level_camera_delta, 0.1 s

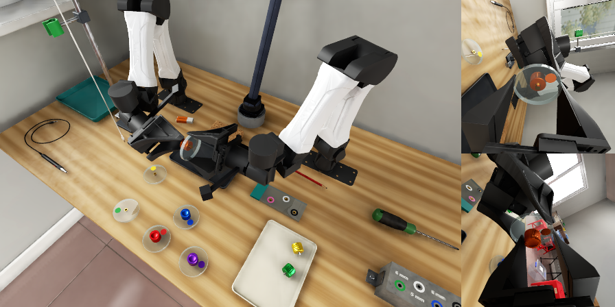R -115 440 402, 69 4 -73, -22 -94 -25, 46. L -98 448 389, -83 2 55, 18 -94 31, 69. Camera 634, 0 77 64, 100 1 0

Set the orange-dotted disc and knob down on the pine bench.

R500500500504518506500 L500500500500500500490
